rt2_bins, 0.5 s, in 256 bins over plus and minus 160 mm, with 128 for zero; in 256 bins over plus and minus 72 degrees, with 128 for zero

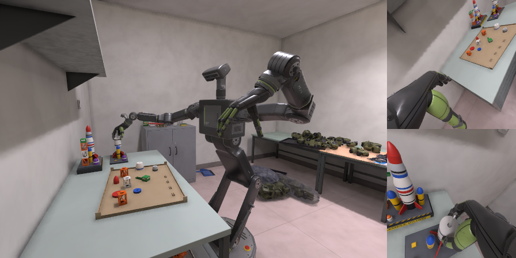R 529 -665 169, 29 24 -93, 57 -82 -3, 45, tips 15 15 124, 24 76 125, 7 75 125, -10 42 56, -22 42 51. L 442 499 365, 1 -1 -100, -76 65 -1, 96, tips 15 12 123, 21 -106 124, 4 -106 125, -13 -107 122, -28 -104 102. Base. Camera 873 838 459, -59 -79 -15, -80 60 0

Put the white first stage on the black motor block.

0 127 128 92 128 128 128 175 128 128 128 128 128 128 128 128 128 128 128 128 128 128 128 128 128 128 128 128 128 0 128 128 128 128 128 128 128 128 128 128 128 128 128 128 128 128 128 128
